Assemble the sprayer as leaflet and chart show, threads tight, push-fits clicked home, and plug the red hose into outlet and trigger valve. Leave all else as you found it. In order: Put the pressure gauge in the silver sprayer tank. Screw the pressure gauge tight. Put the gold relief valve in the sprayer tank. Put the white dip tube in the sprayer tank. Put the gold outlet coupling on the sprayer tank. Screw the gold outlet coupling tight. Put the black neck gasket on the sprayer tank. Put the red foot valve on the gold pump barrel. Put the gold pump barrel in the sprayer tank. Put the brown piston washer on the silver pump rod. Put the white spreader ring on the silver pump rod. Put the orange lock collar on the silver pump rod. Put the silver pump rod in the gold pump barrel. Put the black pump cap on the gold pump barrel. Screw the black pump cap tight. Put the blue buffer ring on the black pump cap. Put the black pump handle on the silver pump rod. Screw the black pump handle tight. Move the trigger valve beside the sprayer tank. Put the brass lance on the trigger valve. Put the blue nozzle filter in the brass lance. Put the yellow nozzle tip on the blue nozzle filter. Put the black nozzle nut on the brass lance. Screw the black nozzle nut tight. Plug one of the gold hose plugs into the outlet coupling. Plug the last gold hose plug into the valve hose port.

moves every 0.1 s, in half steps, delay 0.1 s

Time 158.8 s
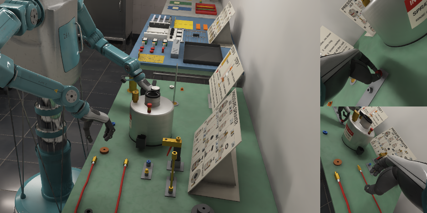C529 R454674500500600500591500541041t515519624i524574625m506574625e383584458 L497709634504600498410505543002t515467624i516442625m506456568e417641686

L501478501
Lm500499498
hold
hold
L500456500
L499412501
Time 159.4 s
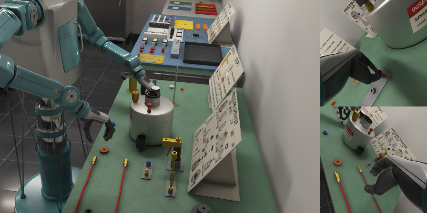C529 R454674500500600500591500541041t515519624i524574625m506574625e383584458 L497706635504600498410505543003t515467624i516442625m506455565e418639688

L497400509
L491410519
L483428544
L472450567500500503500
L467462585
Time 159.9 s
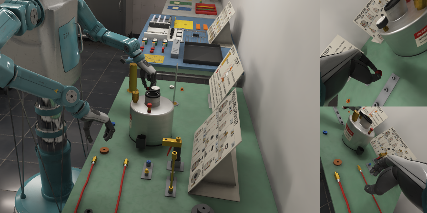C529 R454674500500600500591500541041t515519624i524574625m506574625e383584458 L495683639505600498410505543003t515467624i516442625m506455565e417632699

L463468592
L462472596500500503500
L462472596
L462470596
L463472595
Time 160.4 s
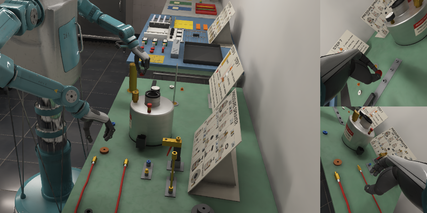C529 R454674500500600500591500541041t515519624i524574625m506574625e383584458 L485674664503600498410503543003t515467624i516442625m506455565e407610720

L469474583501500501500
Re501500499 L474478569e550332511
L474482563500502503500
L473486573
L471498563499498504500
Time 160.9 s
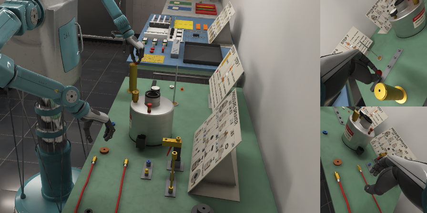C529 R454674500500600500591500541041t515519624i524574625m506574625e383584458 L477668685503600499410503543003t515467624i516442625m506455565e412571727

L481502537500498503500
hold
hold
hold
L499500501
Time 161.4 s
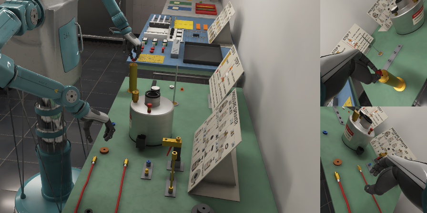C529 R454674500500600500591500541041t515519624i524574625m506574625e383584458 L473667693501600498410502543003t515467624i516442625m506455565e410565727

hold
L500508500
L500520497
L499518499
L500508500
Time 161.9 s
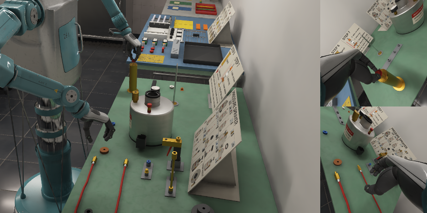C529 R454674500500600500591500541041t515519624i524574625m506574625e383584458 L473669693501600499410501543003t515467624i516442625m506455565e410567727

hold
hold
L500504500497500500500
L500506500494500500500
L499506501
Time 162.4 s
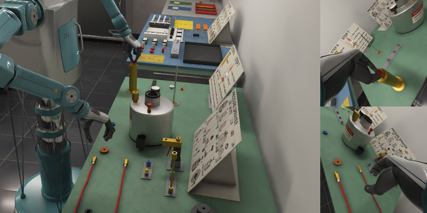C529 R454674500500600500591500541041t515519624i524574625m506574625e383584458 L473670693501600498410502543003t515467624i516442625m506455565e410569727

hold
hold
L499504501501500496500t501492498i501508498
L500508500503500494500t502487496i502513496
L500510497504500496500t502484495i503515495m500500499
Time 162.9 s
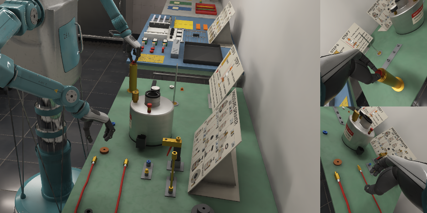C529 R454674500500600500591500541041t515519624i524574625m506574625e383584458 L473671693502600496410503543003t515466624i516442626m506455565e408570728

L499512499t502483494i503516494
L500514500m500500498
L499516501500500500500
hold
hold
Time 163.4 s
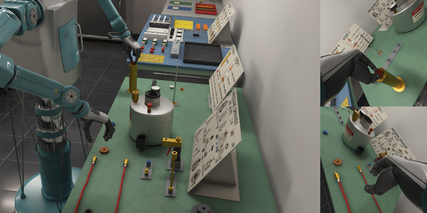C529 R454674500500600500591500541041t515519624i524574625m506574625e383584458 L473673693504600498410505543001t515465624i517443626m506455563e407573728

hold
L500504500
L500498500
hold
hold
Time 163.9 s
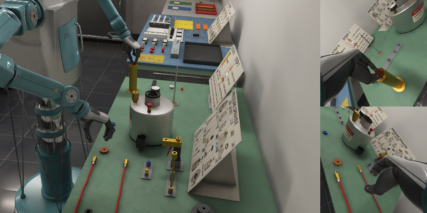C529 R454674500500600500591500541041t515519624i524574625m506574625e383584458 L473672693504600498410505543001t515465624i517443626m506455563e407572728

Lt504484495
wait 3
L500502500
hold
hold
Lt502492498i500508498
Lt500501500i500501500
Li500499500
Lt500501500i500498500
Lt500502500
Lt500502500i500497500
Lt501508500i500492499m500501504
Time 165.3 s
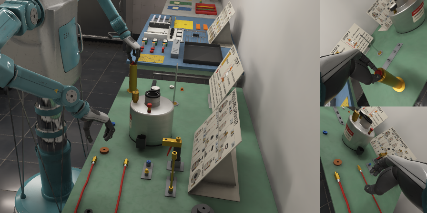C529 R454674500500600500591500541041t515519624i524574625m506574625e383584458 L473673693504600498410505543006t515468624i516440626m506455563e407572728

Lt500506500i499493499
Lt501503500m500501508
Li499498500m500501507
L500488500m500502504
L500464500m500500502
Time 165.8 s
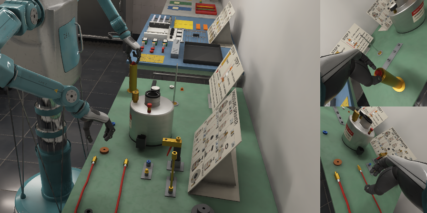C529 R454674500500600500591500541041t515519624i524574625m506574625e383584458 L473672693504600498410505543014t515474624i516433625m506457571e407572728

L500460500m500499502
L500478500m500499502
hold
Lm500500501
hold
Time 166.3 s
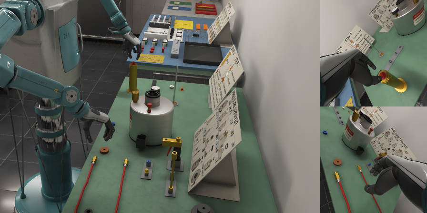C529 R454674500500600500591500541041t515519624i524574625m506574625e383584458 L473666693504600498410505543014t516474624i515432625m506457573e407566727

L499488499
L500464500
L500460500
L499478499
hold
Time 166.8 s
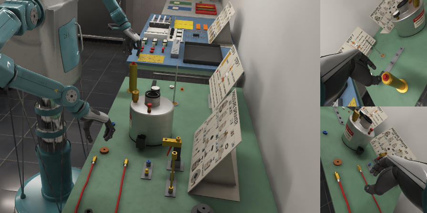C529 R454674500500600500591500541041t515519624i524574625m506574625e383584458 L473660693504600498410505543014t516474624i515432625m506457574e406561727

hold
hold
Lt500501500i500498500m500500501
Lt499509502i500489502m499499510
Lt499523502i501477502m498486535
Lt500531500i505469500m498458548
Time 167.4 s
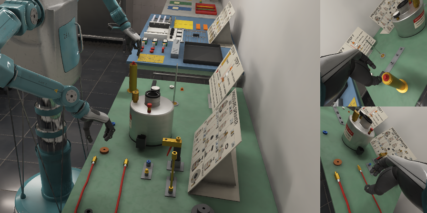C529 R454674500500600500591500541041t515519624i524574625m506574625e383584458 L473660693504600498410505543022t515478626i515425627m506457580e406560726

Lt500529497i508475497m500446539
Li507485497m502455516
Lm502473502
Lm501487499
hold
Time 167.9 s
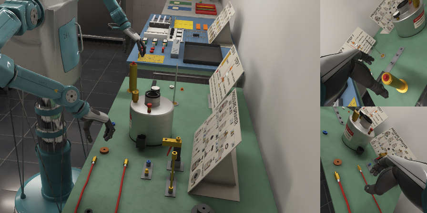C529 R454674500500600500591500541041t515519624i524574625m506574625e383584458 L473660693504600498410505543096t515511623i524396625m506398626e406560726

L500510500500500503500t501495501i500506501m500508500
L500526500502500507500t500489501i500512501m500512500
L500530500504500507500t500485501i500512501m500512500
L500516497t500488500i500510500m500511500
Lt500498500i500499500m500501500
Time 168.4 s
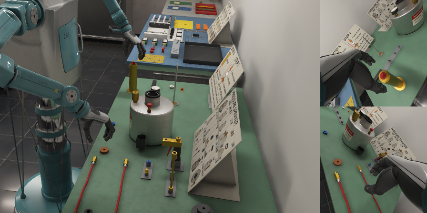C529 R454674500500600500591500541041t515519624i524574625m506574625e383584458 L472665693500600500410500543076t515499625i524407626m506407625e410562726

L500500500t500492501i500504500m500506500
Lt500497500i500500499m500502500
Li500502500m500505500
Lt500500499i500503500
Lt500495500i500504500m500504499
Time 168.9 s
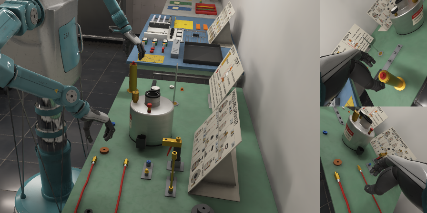C529 R454674500500600500591500541041t515519624i524574625m506574625e383584458 L473665693500600500410500543066t515493625i524410626m506413626e410562726

Lt501482499i500511500m500509499
Lt500500499i500502500m501500500
Lt500505500m500497501
L500512500
L500536500m500498500
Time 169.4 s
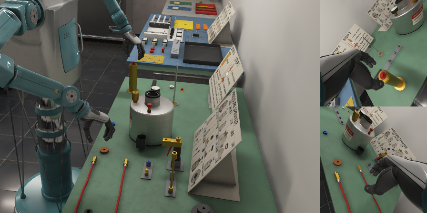C529 R454674500500600500591500541041t515519624i524574625m506574625e383584458 L473665693500600500410500543059t515489624i524416626m506416626e410562726

L500550500
L500546500
L500538500
L501536499
L501536499
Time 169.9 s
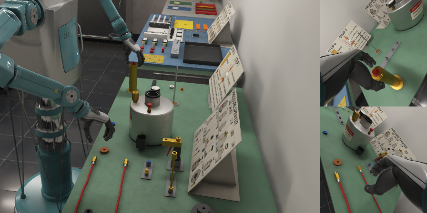C529 R454674500500600500591500541041t515519624i524574625m506574625e383584458 L472676693500600500410500543062t515492625i524415626m507415625e410573728

L500536500
L500528500
L500514500e489524503
Le493510502
hold
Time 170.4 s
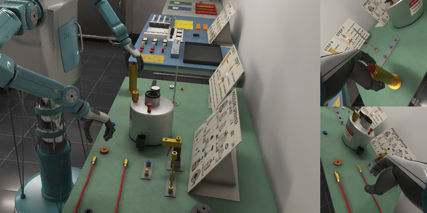C529 R454674500500600500591500541041t515519624i524574625m506574625e383584458 L472683693500600500410500543062t515492625i524415626m507415625e407583728

hold
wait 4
L501498499
hold
L500500500
hold
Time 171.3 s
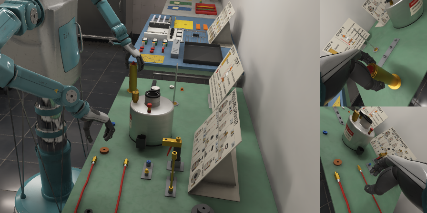C529 R454674500500600500591500541041t515519624i524574625m506574625e383584458 L473683693500600500410500543062t515492625i524415626m507415625e407583728

Lt500498500i500502500m500503500
Lt500495500i500504500m500505500
Lm500505500
Lt500496500i500505500m500505500
Lt500496500i500505500m500505500
Lt500496500i500505500m500505500
Lt500496500i500505500m500505500
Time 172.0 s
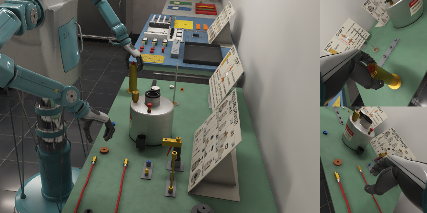C529 R454674500500600500591500541041t515519624i524574625m506574625e383584458 L472683693500600500410500543050t515486625i523421626m507422625e407583728

Lt500496500i500506500m500505500
Lt500496500i500506500m500505500
Lt500499500i500506500m500501500
Lt500489498i500505499m500505498
Lt501477494i499510497m499510496
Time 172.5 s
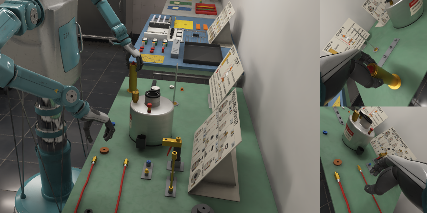C529 R454674500500600500591500541041t515519624i524574625m506574625e383584458 L473683693500600500410500543041t515483625i524428626m506427626e407583728

Lt502472493i499512497m499512496
Lt502479495i499510498m500510497
Lm500510497
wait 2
L500486500
L501474499
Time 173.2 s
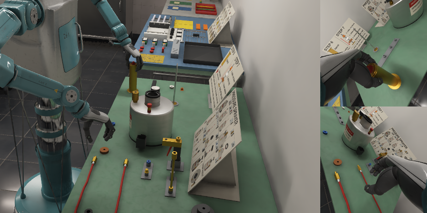C529 R454674500500600500591500541041t515519624i524574625m506574625e383584458 L472683693500600500409500542038t516480624i524428626m506428625e407583728

L501470499t501478495i498511497m500511497
L500468500t501476494i498512497
L499478501t502473493i498514497m500513496
Lt503470491i498515496m499514495
hold
